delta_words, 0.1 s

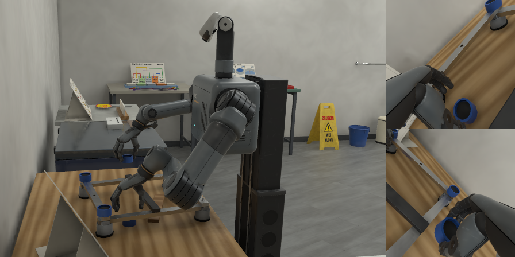R -281 565 1897, 0 100 0, -85 0 -52, 44, tips 17 19 123, 27 80 125, 6 80 125, -15 73 121. L -219 637 1509, 0 100 -1, 100 0 8, 69, tips 16 -4 123, 27 -89 125, 6 -90 125, -16 -90 121. Base. Camera 712, 1 22 98, 100 -3 0

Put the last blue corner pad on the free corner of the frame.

R right 0 close 15t502517497i499489499m500493499r500500500 L down 18 tipaway 0 open 1t500500500i500500500m500500500r500500500 B500500500
